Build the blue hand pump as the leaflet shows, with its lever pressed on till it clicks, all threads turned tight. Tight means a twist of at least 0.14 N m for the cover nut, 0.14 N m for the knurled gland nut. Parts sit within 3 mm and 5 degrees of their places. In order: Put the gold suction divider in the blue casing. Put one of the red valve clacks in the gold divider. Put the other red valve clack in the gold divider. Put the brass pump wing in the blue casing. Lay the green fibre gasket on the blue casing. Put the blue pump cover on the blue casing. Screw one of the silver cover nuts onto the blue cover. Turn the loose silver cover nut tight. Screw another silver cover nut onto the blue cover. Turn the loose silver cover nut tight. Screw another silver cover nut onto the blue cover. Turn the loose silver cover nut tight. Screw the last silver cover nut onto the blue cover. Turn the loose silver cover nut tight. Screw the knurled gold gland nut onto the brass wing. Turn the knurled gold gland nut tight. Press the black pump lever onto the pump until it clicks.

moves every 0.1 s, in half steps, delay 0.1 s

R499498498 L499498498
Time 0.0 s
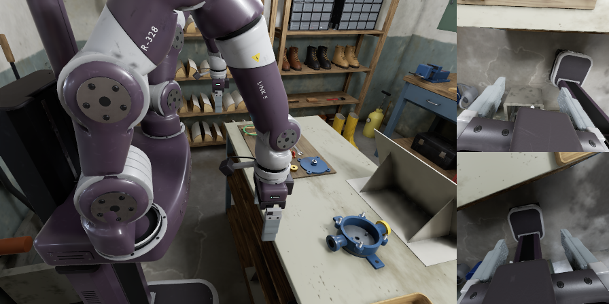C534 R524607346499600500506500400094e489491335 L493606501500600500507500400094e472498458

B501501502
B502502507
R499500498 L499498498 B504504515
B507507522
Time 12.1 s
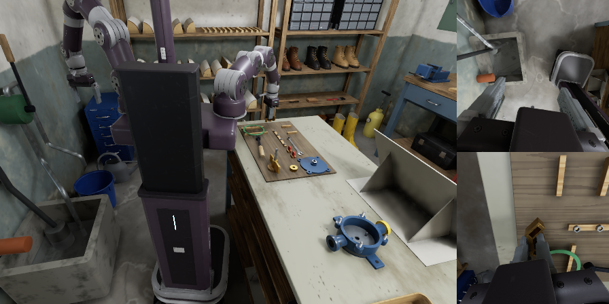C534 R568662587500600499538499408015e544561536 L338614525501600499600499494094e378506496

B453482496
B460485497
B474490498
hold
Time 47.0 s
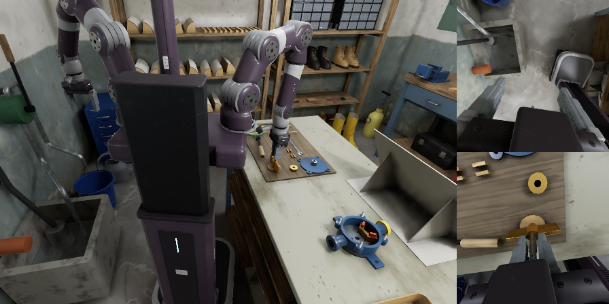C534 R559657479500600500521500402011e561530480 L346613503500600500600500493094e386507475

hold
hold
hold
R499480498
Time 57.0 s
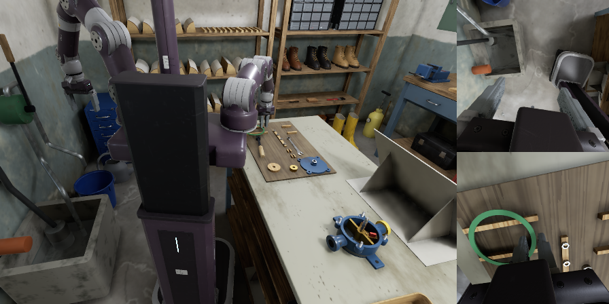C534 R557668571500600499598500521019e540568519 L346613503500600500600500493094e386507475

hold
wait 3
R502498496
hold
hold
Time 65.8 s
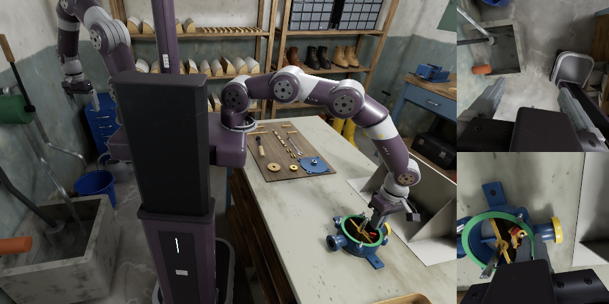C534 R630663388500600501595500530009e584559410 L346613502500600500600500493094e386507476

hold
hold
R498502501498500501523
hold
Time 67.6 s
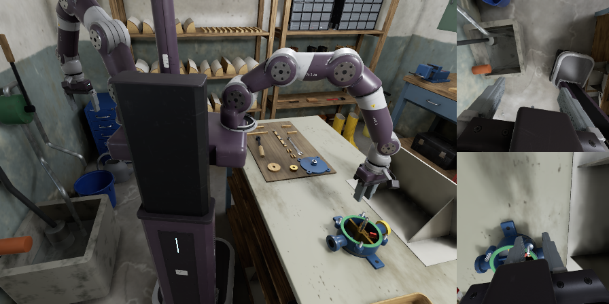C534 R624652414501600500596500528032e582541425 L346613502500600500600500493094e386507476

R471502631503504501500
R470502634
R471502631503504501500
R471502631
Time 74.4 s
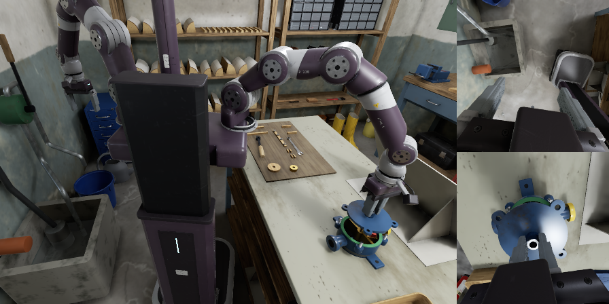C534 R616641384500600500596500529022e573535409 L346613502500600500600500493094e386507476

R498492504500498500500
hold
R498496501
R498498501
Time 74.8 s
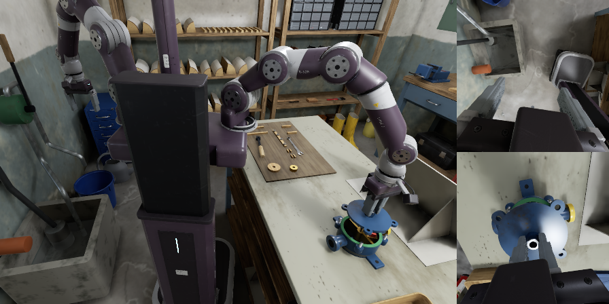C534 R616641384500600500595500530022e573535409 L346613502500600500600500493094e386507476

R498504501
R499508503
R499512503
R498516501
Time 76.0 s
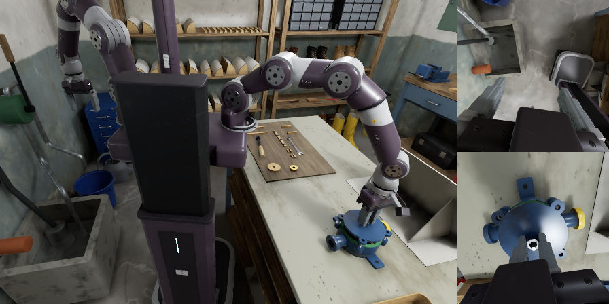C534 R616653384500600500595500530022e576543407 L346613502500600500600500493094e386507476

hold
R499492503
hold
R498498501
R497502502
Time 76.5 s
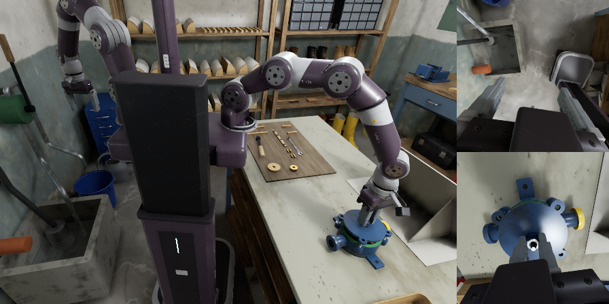C534 R616653384500600500595500530022e576543407 L346613502500600500600500493094e386507476

R497508502
R497512502
R497512502
R497510502
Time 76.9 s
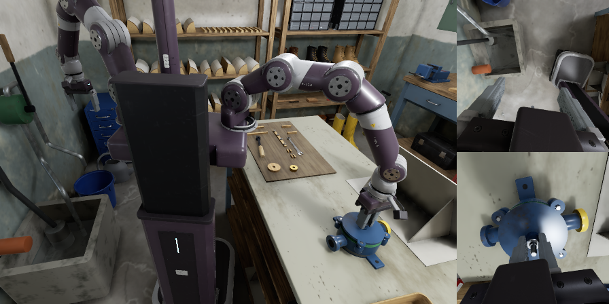C534 R616656384500600500595500530022e576546407 L346613502500600500600500493094e386507476

R498504501
hold
hold
hold
R497500502498500501510
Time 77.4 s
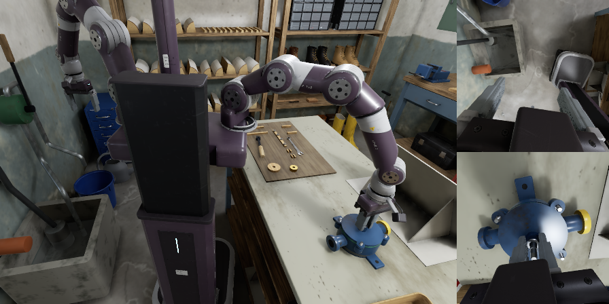C534 R616658384500600500595500530022e577548406 L346613502500600500600500493094e386507476

R497500502498500501507
hold
hold
hold
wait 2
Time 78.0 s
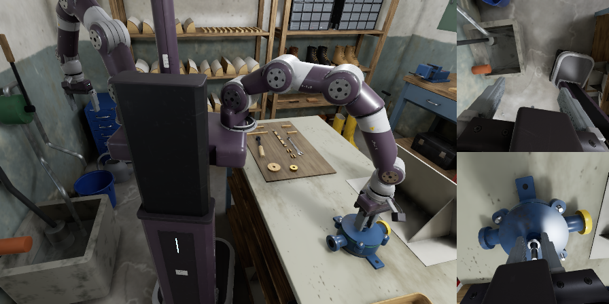C534 R616658384500600500595500530029e577548407 L346613502500600500600500493094e386507476

R499482503
R499464503
R500448500
R499440503
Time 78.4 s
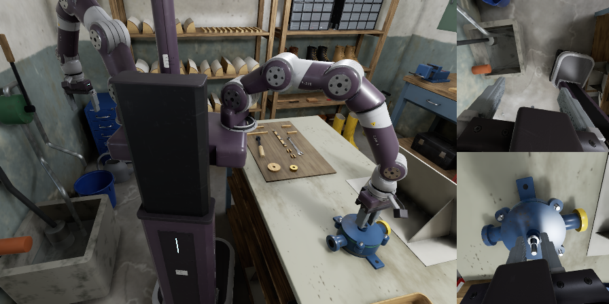C534 R616655384500600500595500530029e576545407 L346613502500600500600500493094e386507476

R496430516
R495430538500498500500
R493454579500494500500
R489488616501492502500
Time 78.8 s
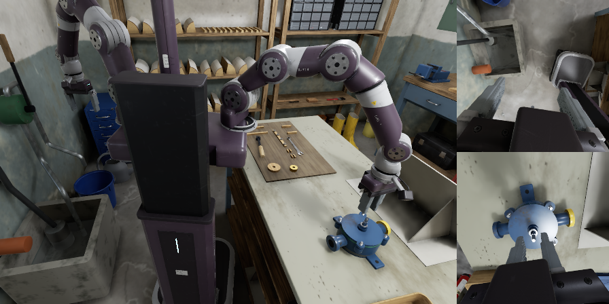C534 R615640389501600499595500531029e573534411 L346613502500600500600500493094e386507476

R487508635503490501500
R487512638503490501500
R485514636503490501500
R485514636503490501500
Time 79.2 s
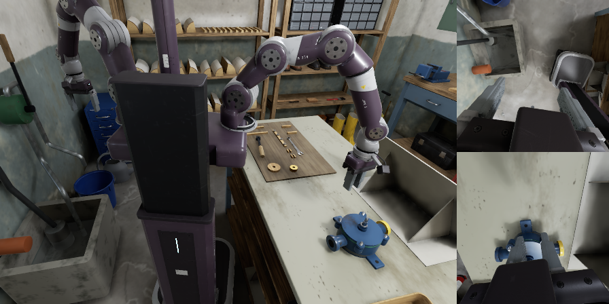C534 R613641416500600499593500537029e574528425 L346613502500600500600500493094e386507476

R484514637503490501500
R482514638502490499500
R478514636502490499500
R474514636503490501500
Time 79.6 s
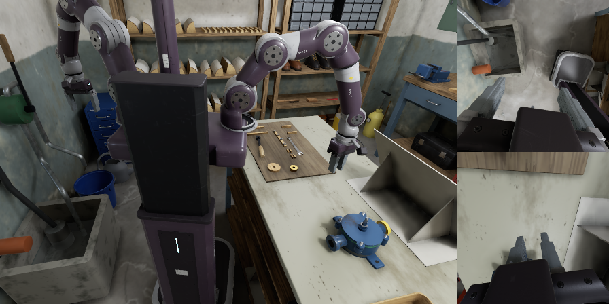C534 R609644444500600499590500544029e575526442 L346613502500600500600500493094e386507476

R473514635503490501500
R471516636503490501500
R468514635503490501500
R466514634503490501500
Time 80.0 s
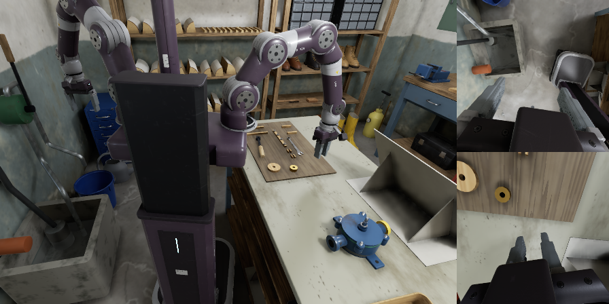C534 R603647471500600499587501550029e573528460 L346613503500600500600500493094e386507476

R463514634503490501500
R459514631503490501500
R458514629503492501500
R456514630503492501500
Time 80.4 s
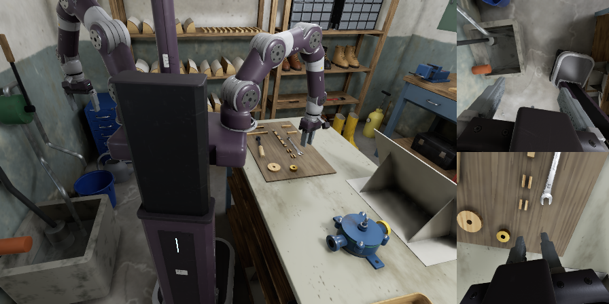C534 R597650495500600499583501555029e569532478 L346613503500600500600500493094e386507476

R454514630503490501500
R454514630503490501500
R453514628503490501500
R454514627504490500500
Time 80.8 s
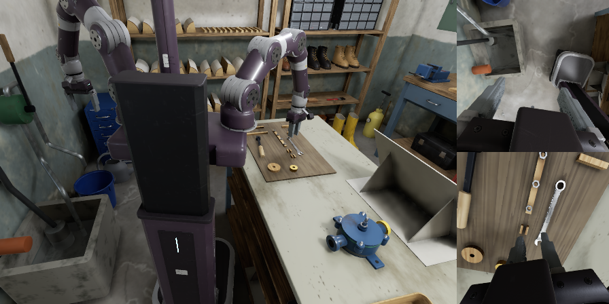C534 R588653522500600498580501561029e561538494 L346613503500600500600500493094e386507476

R457516623504490500500
R461520614503492501500
R469532586503494501500
R480542556503496501500
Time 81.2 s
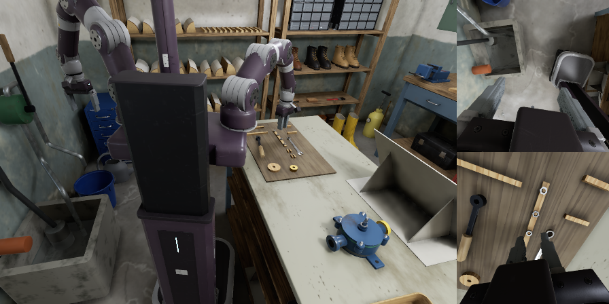C534 R578657549500600499575501566029e554549507 L346613503500600500600500493094e386506475

R489548528
R495546512
R499530503
hold
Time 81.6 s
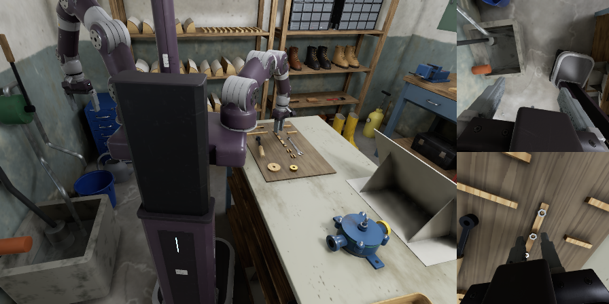C534 R576666555499600499574501567029e552560511 L346613503500600500600500493094e386506475

hold
hold
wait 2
R501500497
R502500496
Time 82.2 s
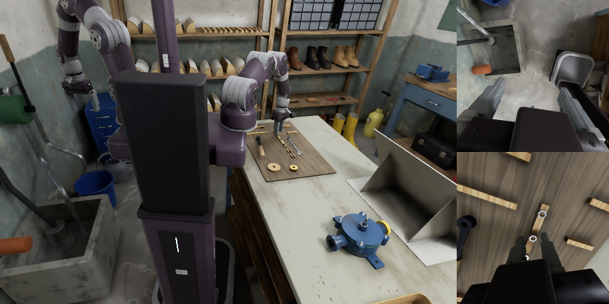C534 R576667555500600500574500567029e552561511 L346613503500600500600500493094e386506475

hold
hold
hold
R499506498500500500492
R500514496500502500500
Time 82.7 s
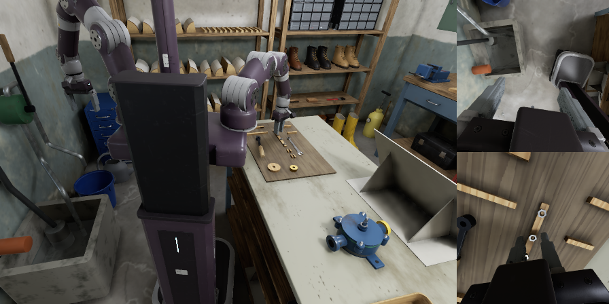C534 R576668555500600500574500567029e552561511 L346613503500600500600500493094e386506475

R500520496
R501518497
R500510500
hold
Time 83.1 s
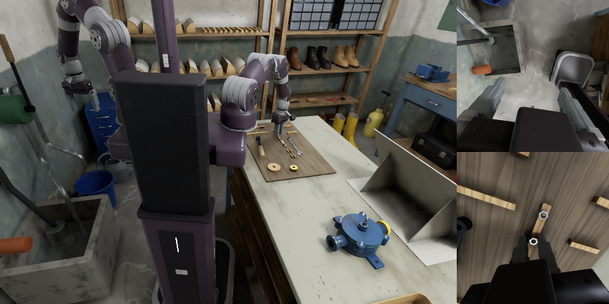C534 R576671554499600500575501566021e553565511 L346613503500600500600500493094e386506475

hold
hold
R501498497500500500479
hold
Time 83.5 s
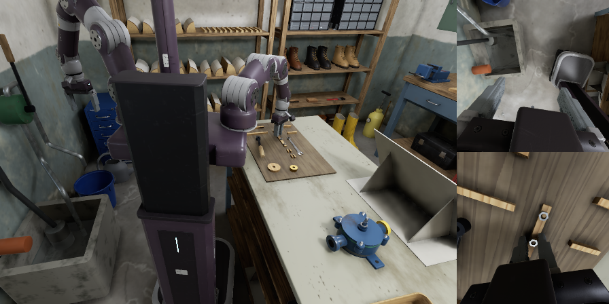C534 R576672554500600500575500566017e553565512 L346613503500600500600500493094e386506475

hold
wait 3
R499484498
R501468497
R504448491
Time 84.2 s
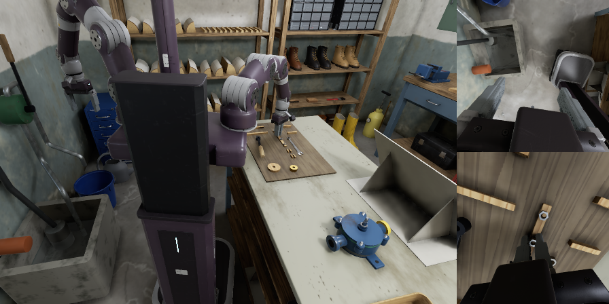C534 R576671554500600500575500566012e553564511 L346613503500600500600500493094e386506475

R509436476
R521444441
R533460403
R542476382500498500500
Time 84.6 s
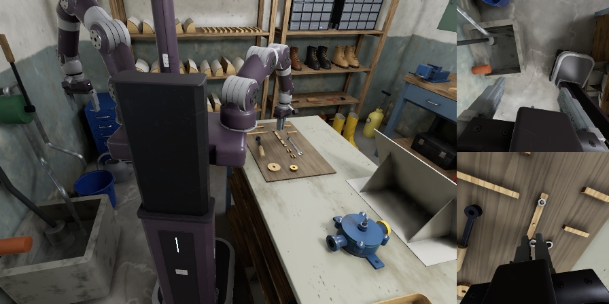C534 R578660549500600500575500566012e554552508 L346613503500600500600500493094e386506475

R545484376
R544488374497498499500
R544488374
R546488373497498499500
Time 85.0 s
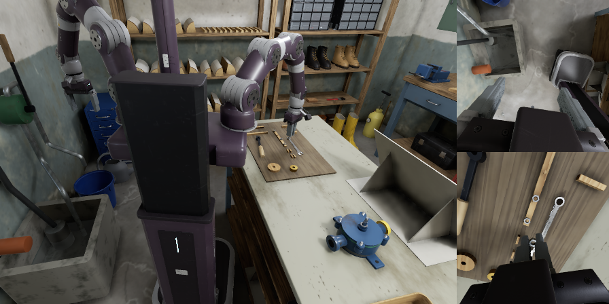C534 R587656525500600501574499567012e561541495 L346613503500600500600500493094e386507475

R546488373
R546488373497498499500
R546488373497498499500
R542488371
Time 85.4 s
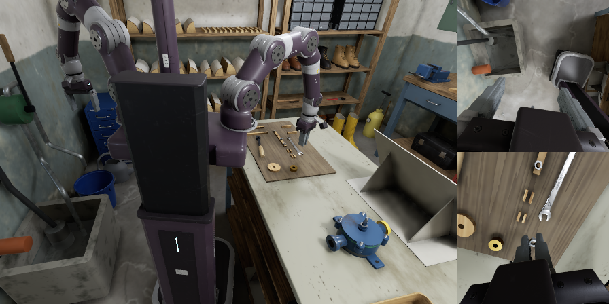C534 R596654499500600501573499568012e569535480 L346613503500600500600500493094e386507476

R537490371498498501500
R532488369
R525488366497498499500
R518488366
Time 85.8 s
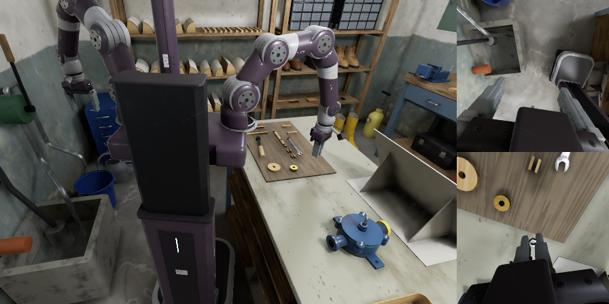C534 R604652477500600501572499569012e575532463 L346613503500600500600500493094e386507476

R511488366497498499500
R505488367
R498488367496498500500
R490490366497498502500
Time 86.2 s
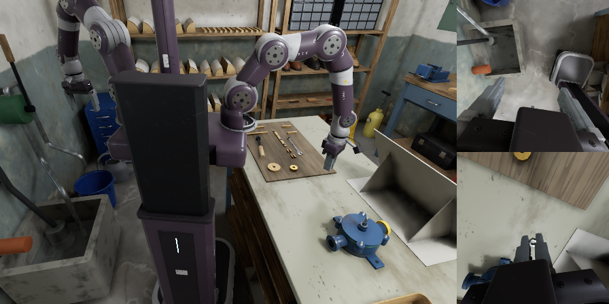C534 R607649446501600501571499570012e576529444 L346613503500600500600500493094e386507476

R486490366
R483488369497498499500
R480488368497498499500
R478492373
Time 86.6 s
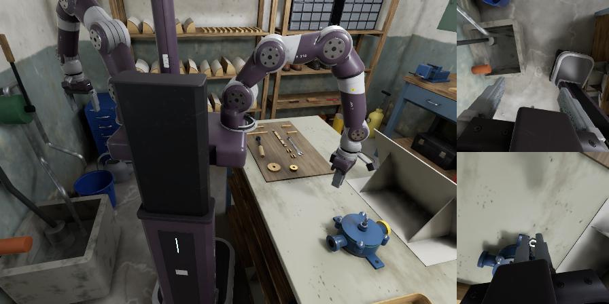C534 R605647419500600501570499571012e573528427 L346613502500600500600500493094e386507476

R481498381497498502500
R485514409
R489532439
R495544468
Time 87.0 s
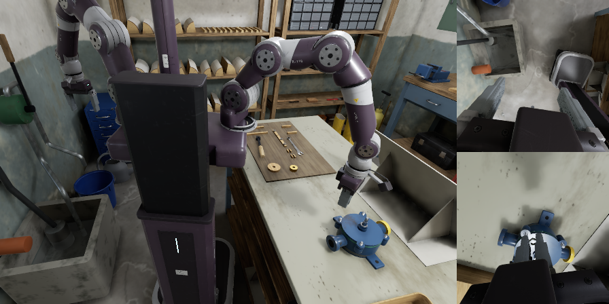C534 R601647396500600501570499572012e569531413 L346613502500600500600500493094e386507476

R499544487
R499528498
hold
hold
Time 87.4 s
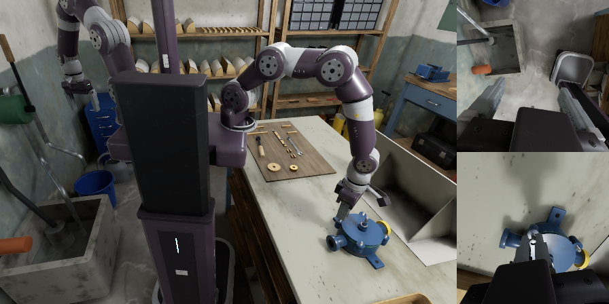C534 R601655391500600500570500572012e571537409 L346613502500600500600500493094e386507476

hold
hold
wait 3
R499500503
hold
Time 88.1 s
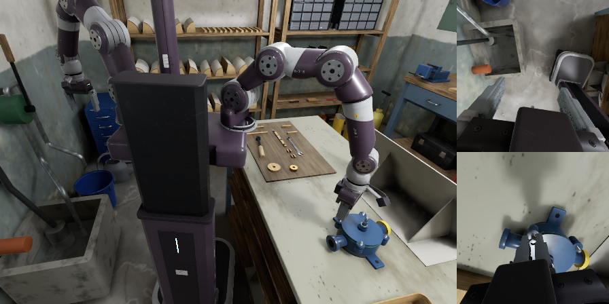C534 R601655392500600500570500572012e571537409 L346613502500600500600500493094e386507476

hold
hold
R500502500
R498506501
R498508501
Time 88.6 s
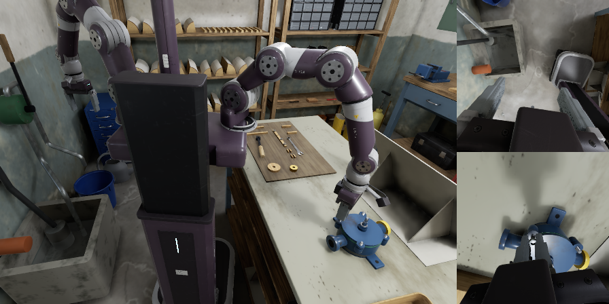C534 R601656392500600500570500572012e571538409 L346613502500600500600500493094e386507476

R500510500
R500510500
R500510500
R501510502
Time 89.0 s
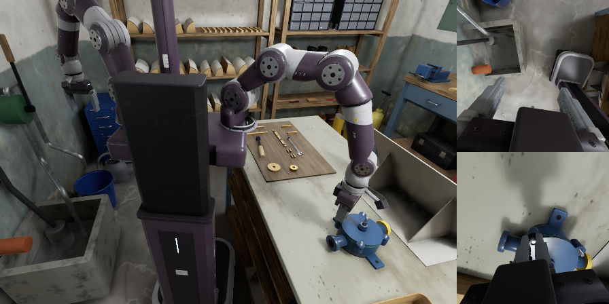C534 R601658392500600500570500572012e572539409 L346613502500600500600500493094e386507476

R499508503
R498504501
hold
hold
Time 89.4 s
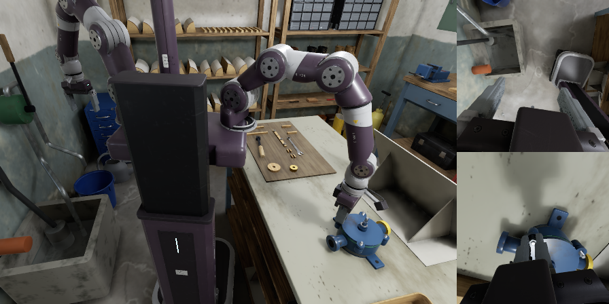C534 R601659392500600500570500572012e572541409 L346613502500600500600500493094e386506476

hold
R499504503500550500500
R499504503502600499500
R499504503502622499500
R499504503502624499500
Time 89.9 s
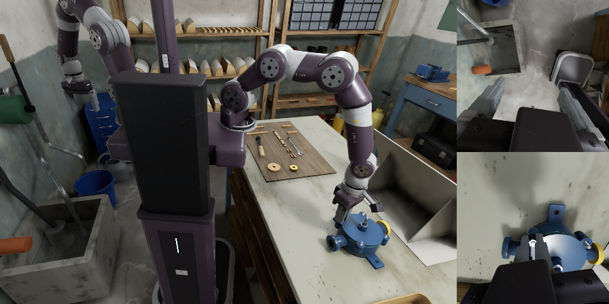C534 R601659392500600500589500545012e572541409 L346613502500600500600500493094e386507476

R501504502500626500500
R501504502502626499500
R501504502502626499500
R500504500502626499500
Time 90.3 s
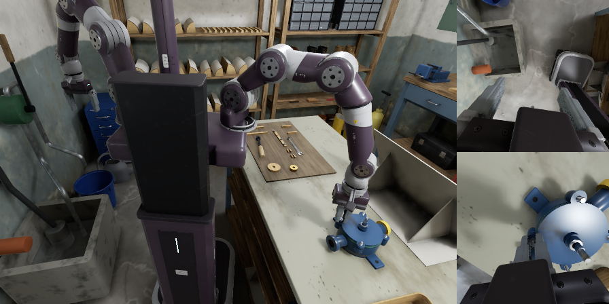C534 R601659392500600500591500458012e572541409 L346613502500600500600500493094e386507476

R500504500500626500500
R500504500500626500500
R500504500502626499500
R500504500502626499500
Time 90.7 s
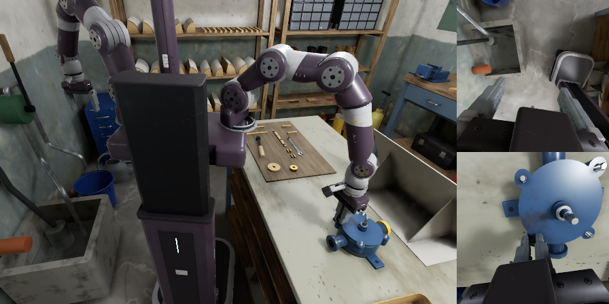C534 R601659392500600500524500403012e572541409 L346613502500600500600500493094e386507476

R500504500502624499500
R498504501502624499500
R498504501500626500500
R498504501499626498500
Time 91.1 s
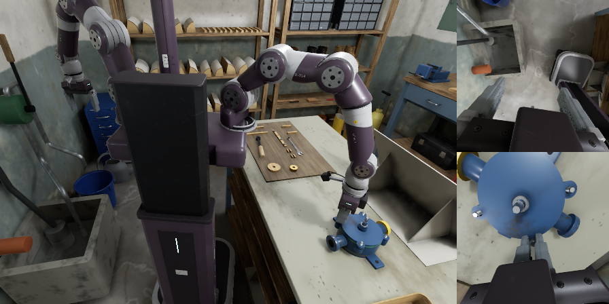C534 R601659391500600500439500421012e572541408 L346613502500600500600500493094e386507476

R498504501501626497500e506500494 Le500502500
R498504501502626499500
R498504501502626499500
R498504501500626500500
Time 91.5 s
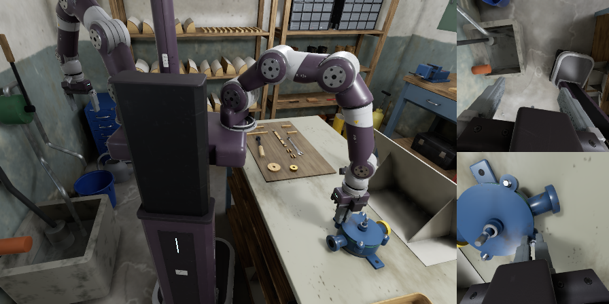C534 R601659391500600500400500499012e573541408 L346613502500600500600500493094e386507475

R498504501500626500500
R498504501502626499500
R498504501501624497500
R498504501499624498500
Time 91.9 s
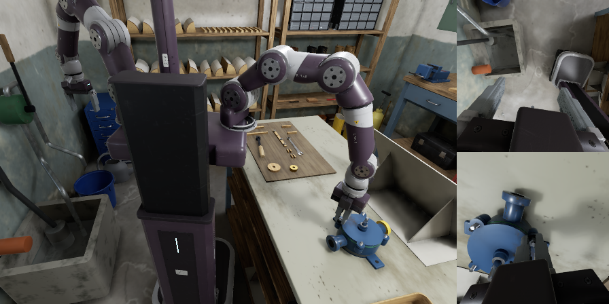C534 R601659391500600500437500578012e573541408 L346613502500600500600500493094e386507475

R499504503500626500500
R499504503500618500500
R499504503500576500500
R498504501500530500500
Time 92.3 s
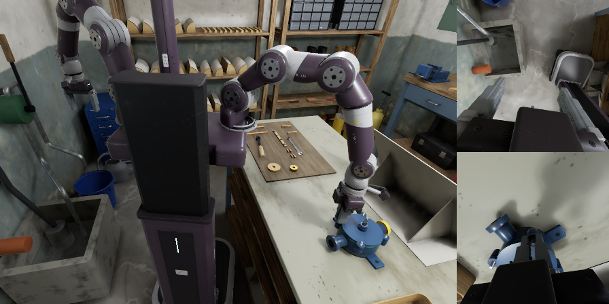C534 R601659392500600500519500598012e573541408 L346613502500600500600500493094e386507475

hold
hold
R498504501500492500510
R498504501500480500509
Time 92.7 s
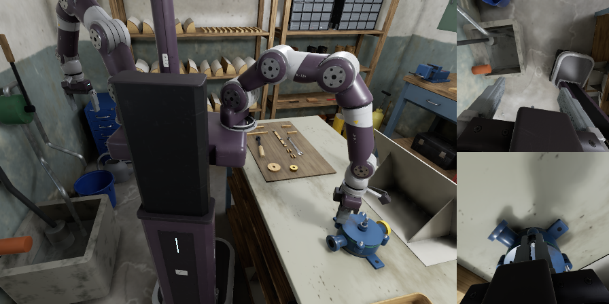C534 R601659392500600500532500595012e573541408 L346613502500600500600500493094e386507475

R498504501500464500500
R501498502500446500500
R501498502500418500500
R501498502500392500500
